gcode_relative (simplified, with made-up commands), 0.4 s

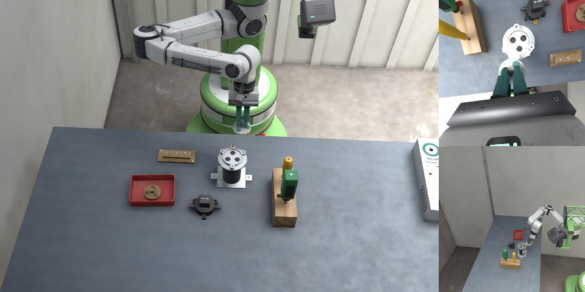R 696 -5 1073, 32 1 -95, 1 -100 0, 12. Base. Camera 1807 -57 2344, -62 -1 -78, -4 100 2

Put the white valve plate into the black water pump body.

G91 G1 X56.9 Y-19.4 Z4.7 A-0.5 B0.1 C-14.0 S0.1
